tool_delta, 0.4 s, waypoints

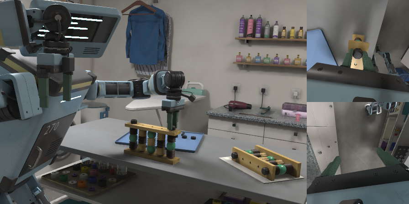R -251 145 900, 0 100 0, 22 0 97, 110. L 98 334 1474, 1 100 0, -60 0 -80, 29. Base. Camera 1338, 1 15 99, 100 -4 0

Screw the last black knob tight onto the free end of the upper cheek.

R501500500500500500500 L498500501499499399515 B501500500
